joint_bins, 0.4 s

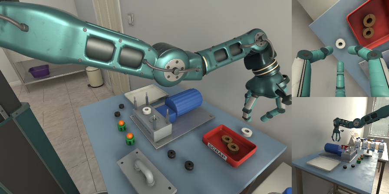R joints -28 58 42 -32 -76 -126, 650 240 91, 0 0 -100, -91 41 0, 39, tips 0 -28 152, 24 14 152, -24 14 152. Torso joints 675. Base. Camera 363 -206 435, -16 84 -52, 99 14 -6

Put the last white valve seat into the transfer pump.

128 128 130 128 126 127 68 128 128 128 128 128 128 128 128 128 101 128 128 128
